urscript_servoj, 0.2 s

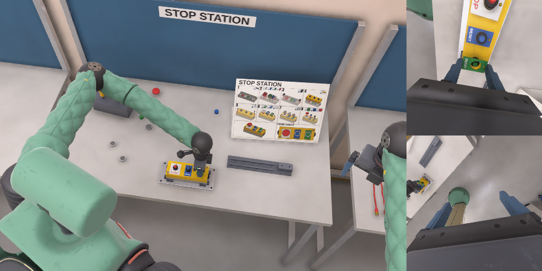R joints 129 75 -97 107 -71 116 -145, 606 -533 647, 0 0 -100, 0 -100 0, 110. L joints 78 32 -102 115 -107 78 24, 617 9 98, 0 0 -100, 88 47 0, 52. Torso joints 838. Base. Camera 1 -429 1525, 45 31 -84, 59 -80 2
servoj([2.2445, 1.3117, -1.6921, 1.8603, -1.2394, 2.0196, -2.5272]) # right
rq_move(0) # right
servoj([1.3658, 0.5536, -1.7749, 2.0061, -1.8735, 1.3634, 0.4179]) # left
rq_move(134) # left
set_torso([0.838])
set_base([0.000, 0.000, 0.0000])

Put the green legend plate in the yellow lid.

servoj([2.2453, 1.3116, -1.6916, 1.8618, -1.2388, 2.0200, -2.5258]) # right
servoj([1.3641, 0.5548, -1.7757, 2.0053, -1.8764, 1.3611, 0.4168]) # left
rq_move(157) # left
